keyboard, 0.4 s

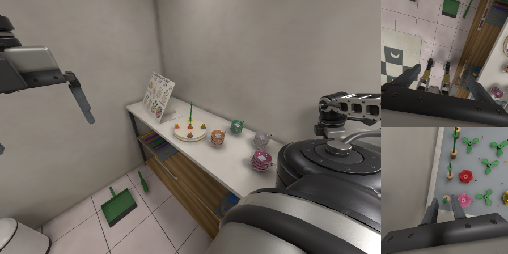R 578 377 384, 34 93 -15, -41 0 -91, 30. L -247 130 179, 0 100 0, 71 0 71, 110. Base. Head -45 35. Camera 503, 0 57 82, 100 0 0

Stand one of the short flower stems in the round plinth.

R> f1 e1 x24
